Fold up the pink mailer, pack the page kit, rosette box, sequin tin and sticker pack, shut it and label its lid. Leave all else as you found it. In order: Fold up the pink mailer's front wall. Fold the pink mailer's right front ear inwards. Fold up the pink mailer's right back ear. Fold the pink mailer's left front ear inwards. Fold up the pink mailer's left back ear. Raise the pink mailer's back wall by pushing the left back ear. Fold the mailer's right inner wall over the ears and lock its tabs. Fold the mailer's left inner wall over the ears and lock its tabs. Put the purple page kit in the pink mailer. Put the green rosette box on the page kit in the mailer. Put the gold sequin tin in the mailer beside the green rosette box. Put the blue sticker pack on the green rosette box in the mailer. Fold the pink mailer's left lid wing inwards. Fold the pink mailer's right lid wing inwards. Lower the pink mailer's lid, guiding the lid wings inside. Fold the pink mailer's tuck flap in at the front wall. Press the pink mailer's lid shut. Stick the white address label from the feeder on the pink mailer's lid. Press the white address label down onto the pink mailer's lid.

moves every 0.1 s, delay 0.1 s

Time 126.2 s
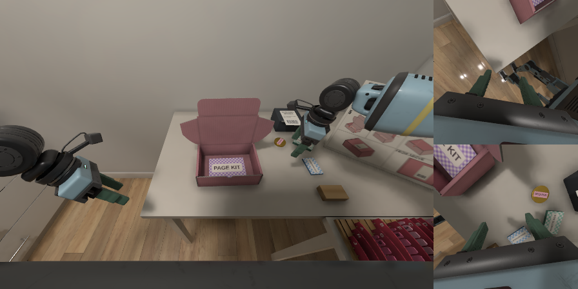C547 R575600345488599506538499592081e624531278 L436595293542591501567470432060e356536241 E500548

R546511543502511503500e492512510
R545514540502511503500e489514513
R540512537502510503500e485513516
R535511533501508502500
R528508528501507501500
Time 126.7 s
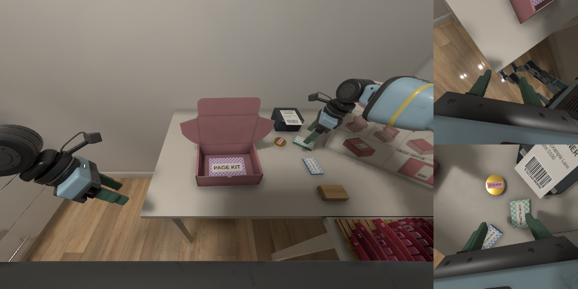C547 R599607365483598511555500583081e620538283 L436595293542591502567470432060e356536241 E500548

R515505516
R503501505501501500500
hold
R500500500
R499507500500501500500
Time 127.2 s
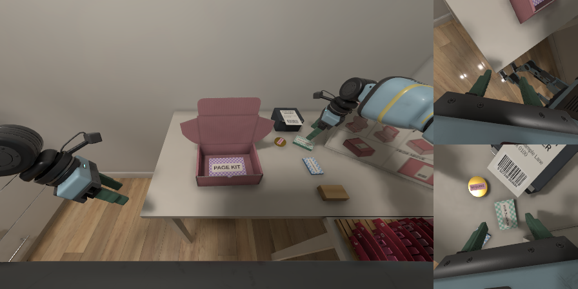C547 R605608371483598512559500581081e614542288 L436595293542591502567470432060e356536241 E500548

R497527500500502500500
R495541500500503500500
R497539500
R499526501
R500513500
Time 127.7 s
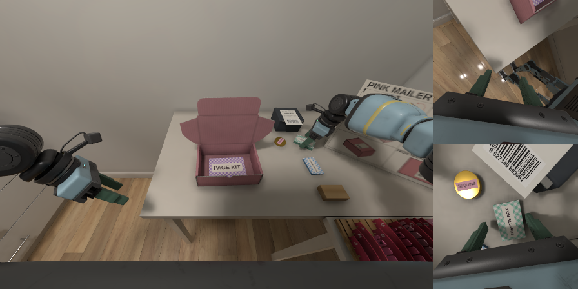C547 R604623371483598513562500579081e612549289 L436595293542591501567470432060e356536240 E500548

hold
hold
R500500500500500500466
hold
hold
hold
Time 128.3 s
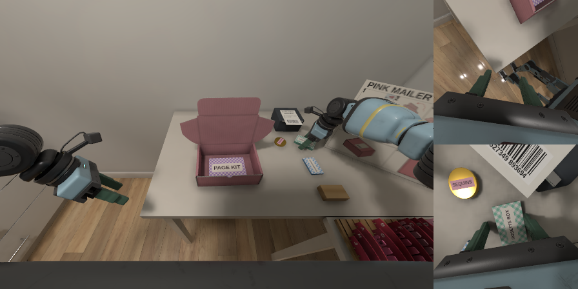C547 R604625371484598513562500579065e611551289 L436595293542591502567470432060e356536241 E500548

hold
hold
hold
R500499500500500500490
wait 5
R499480499e506485497
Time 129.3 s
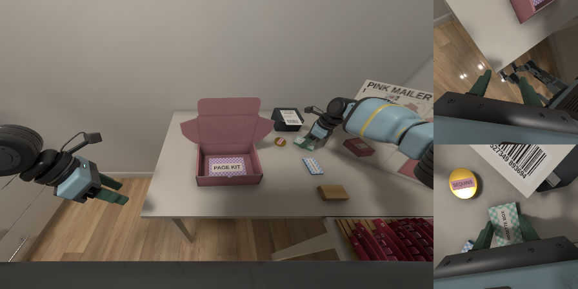C547 R604625371484598513562500579052e611551289 L436595293542591502567470432060e356536241 E500548

R496461497500499500500e512474494
R486459487500496500500e519472487
R473471475499492500500
R464477467500490500500
R455479460500488500500
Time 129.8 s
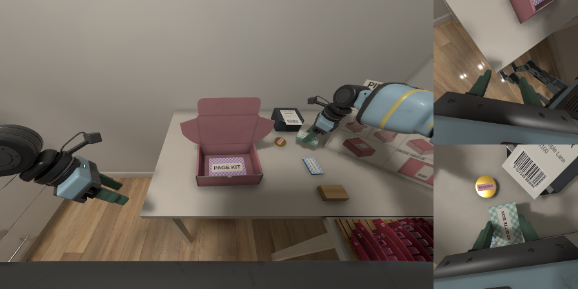C547 R598610366483598512557500582052e619540284 L436595293542591501567470432060e356536241 E500548

R451481456499486501500
R450482456499486501500e510488488
R448483457499486501500e504487494
R446484459499486500500e498489501
R442489467499485500500e489492511
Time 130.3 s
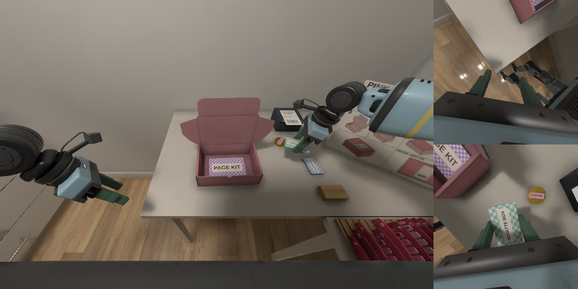C547 R573600344481598508536499593052e626533276 L436595293542591502567470432060e356536241 E500548

R437493478500485500500e478494522
R433497490500485501500e466495531
R432503498499486500500e457497535
R432503503500487501500e451501535
R433506503500487500500e449503531
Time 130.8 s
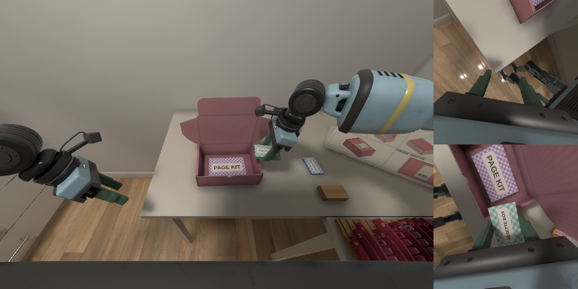C547 R539597334480598502510500599052e612529289 L436594293542591502567470432060e356536241 E500548

R450504502500490500500
R478501501
hold
R502499500
R501500500500500501500
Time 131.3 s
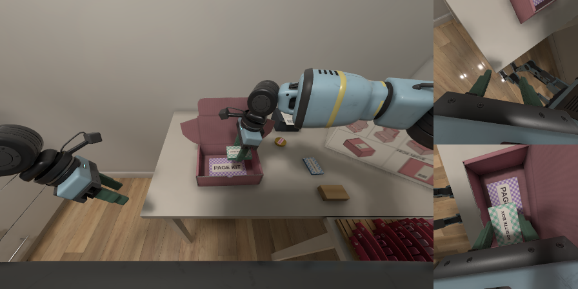C547 R519598335480598499497500600052e596530298 L436595293542591501567470432060e356536241 E500548

hold
R500505500
R500520499
R499537499
R499546500e494521504
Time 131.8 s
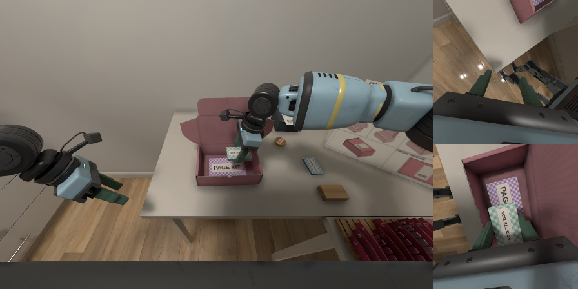C547 R519602334479598499496500600052e596533298 L436595293542591502567470432060e356536241 E500548

R500543500
R500532500
R500519500501500500515
R500508500
hold
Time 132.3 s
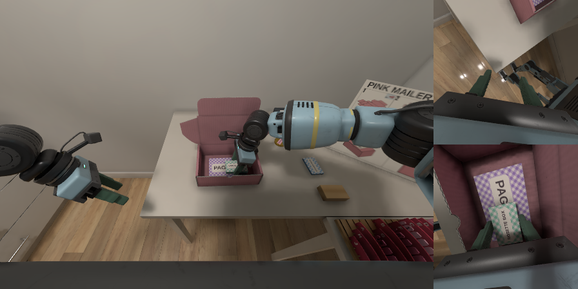C547 R518621334479598499496500600062e594542299 L436595293542591502567470432060e356536240 E500548

hold
hold
hold
R500475500
R501451500500500500513e506473497
R507442500500502500500e510466494
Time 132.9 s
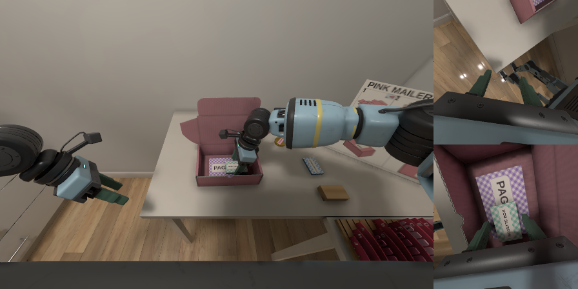C547 R518614334479598500497499600068e595541299 L436595293542591501567470432060e356536240 E500548

R517450499499504500500
R536469498499509500500
R554487497500514500500
R563496498500517500500e546497469
R563498500499517500500e541498468
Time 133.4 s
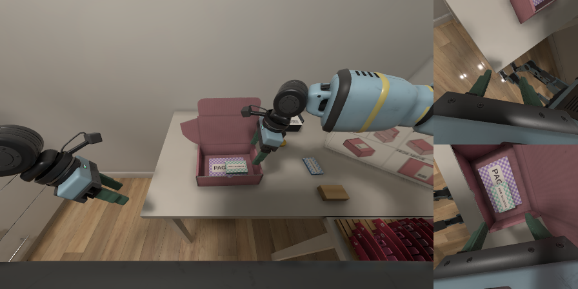C547 R537597333479598503513499599080e609530291 L436595293542591501567470432060e356536241 E500548

R559501509499518500500e532501472
R555506521499519499500
R546510537500519499500
R537516548500518500500
R529516555500517500500
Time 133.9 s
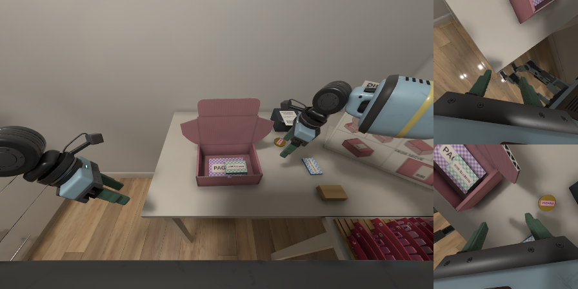C547 R565600345481598509546500589080e623532280 L436596294542591502567470432060e356536241 E500548

R525516556500517499500e474509525
R522515553501515499500e472510524
R520514549501514500500e469513524
R514510536501511500500
R506505517
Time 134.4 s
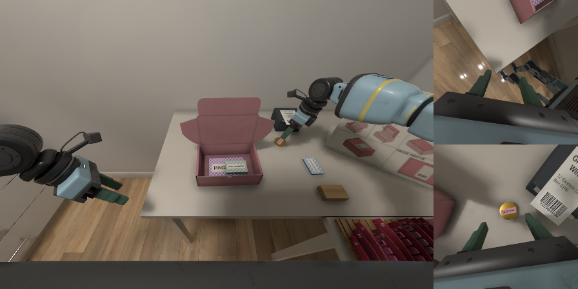C547 R579608372484598513569501572080e610538291 L436595293542591502567470432060e356536241 E500548

hold
hold
hold
hold
R499500501
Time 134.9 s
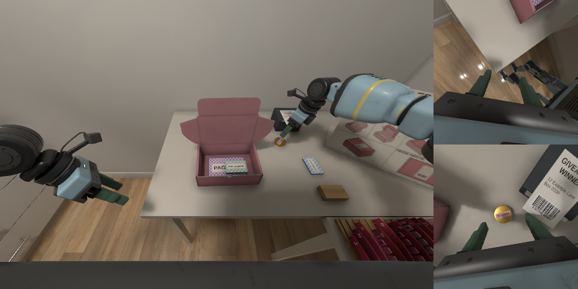C547 R579608374485598514571500571080e607539293 L436595293542591502567470432060e356536241 E500548

R499500502
hold
hold
R494515500
R490530499
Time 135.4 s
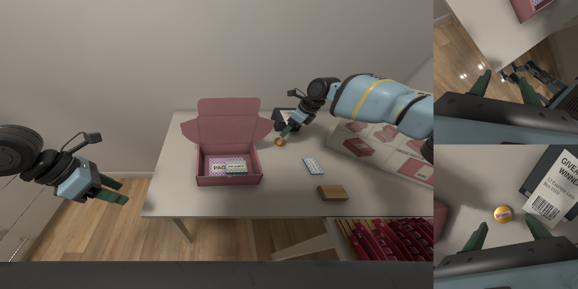C547 R579609374485598514571500570080e607539293 L436595293542591502567470432060e356536241 E500548

R490534499
R495527500
R498521500
R500517499
R500510500
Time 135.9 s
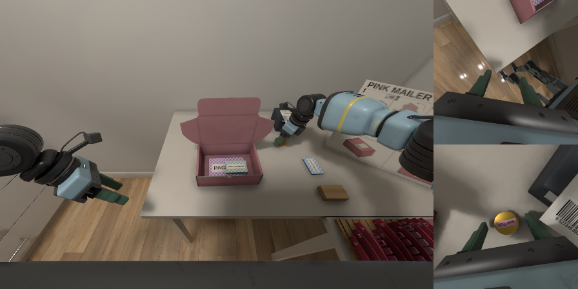C547 R576623374485598514571500571080e604547294 L436595293542591502567470432060e356536241 E500548

R500504500
hold
R500500500500500500466
hold
R500500500
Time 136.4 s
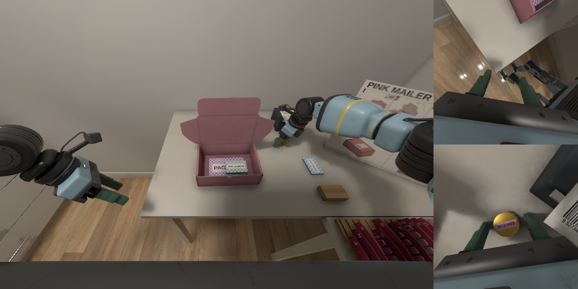C547 R576625374485598515570500571067e604549294 L436595293542591502567470432060e356536241 E500548

hold
hold
hold
hold
R500500500500500500490
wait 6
R501500499
hold
hold
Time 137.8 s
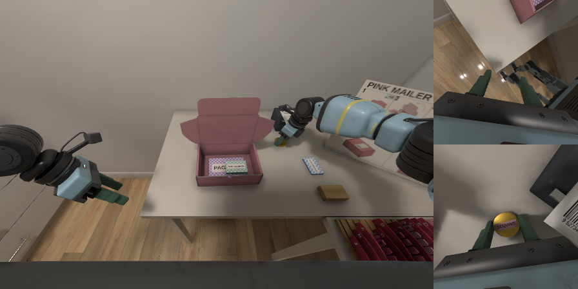C547 R576625374485598515571500571051e604549294 L436595293542591502567470432060e356536241 E500548

hold
R499481499e504486499
R498462496500499500500e510475496
R493456483500496500500
R488465466500492500500
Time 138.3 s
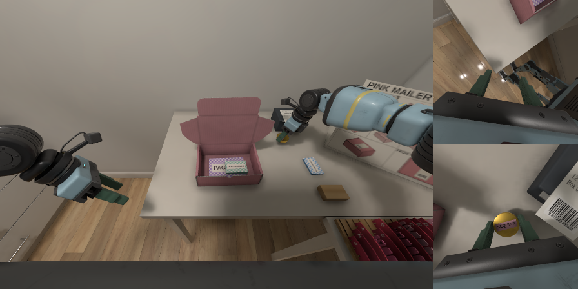C547 R576615372485598515570500572051e606543293 L436595293542591502567470432060e356536241 E500548

R483472454500489500500
R480476447499487500500e528481476
R477478444499486500500e524483477
R474480445499485500500e518487481
R465484453499485500500e507492492
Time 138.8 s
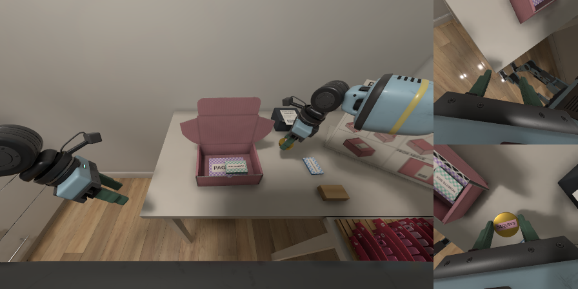C547 R565600346483598512552499585051e621532282 L436595293542591501567470432060e356536241 E500548

R455487463499484501500e493491505
R445494477499484500500
R438497491500485500500
R437505497499486500500e458501533
R437502500500486501500e455499530
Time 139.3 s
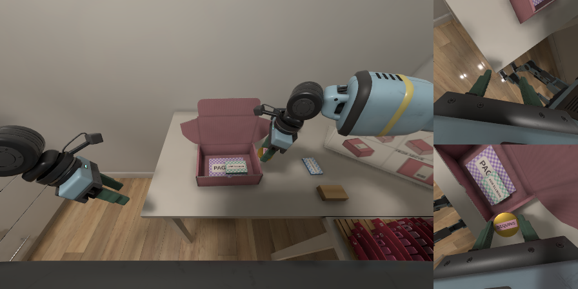C547 R538597333481598506526500596051e615529287 L436595293542591501567470432060e356536241 E500548

R438502500500486501500e451502528
R437501501500486501500e448503525
R438504501500487500500e447505521
R442504501501488500500e450506516
R464501500501492500500e467505509
